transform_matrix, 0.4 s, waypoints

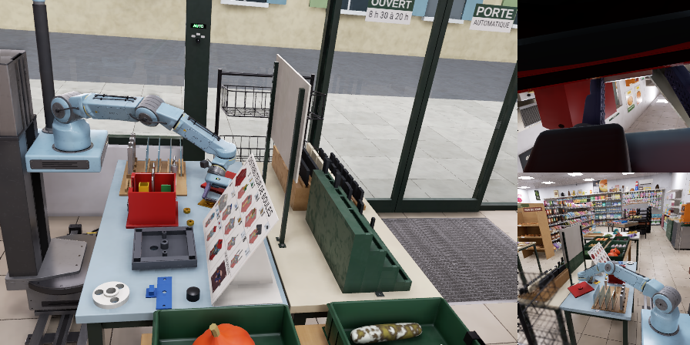R 598 -439 824, -42 -67 -61, 85 -53 0, 61. Base. Camera 433 -1930 1625, 21 88 -42, 98 -19 9
matrix: 0.324 0.847 -0.421 0.598 0.523 -0.531 -0.667 -0.439 -0.789 -0.004 -0.615 0.824; gripper: 0.061
base: 0.000 0.000 0.000

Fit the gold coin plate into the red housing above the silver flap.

matrix: 0.320 0.854 -0.411 0.598 0.527 -0.521 -0.672 -0.439 -0.788 -0.002 -0.616 0.825; gripper: 0.021
